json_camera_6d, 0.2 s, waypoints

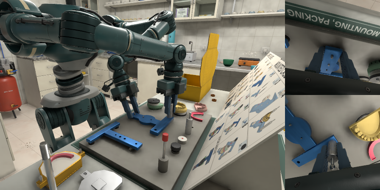R 105 57 606, -2 94 33, 79 -19 59, 19. L -37 74 641, 33 94 8, 55 -27 79, 36. Base. Camera 317, 2 -94 -33
{"right": {"position": [0.105, 0.057, 0.606], "rotation": [-0.619, -0.271, 0.737, 0.785, -0.194, 0.588], "gripper": 0.019}, "left": {"position": [-0.037, 0.074, 0.641], "rotation": [-0.766, 0.216, 0.606, 0.551, -0.266, 0.791], "gripper": 0.036}, "base": [0.000, 0.000, 0.000]}

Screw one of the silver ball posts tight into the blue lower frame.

{"right": {"position": [0.105, 0.057, 0.606], "rotation": [-0.213, -0.331, 0.919, 0.977, -0.053, 0.207], "gripper": 0.013}, "left": {"position": [-0.037, 0.073, 0.641], "rotation": [-0.766, 0.216, 0.605, 0.550, -0.266, 0.792], "gripper": 0.030}, "base": [0.000, 0.000, 0.000]}
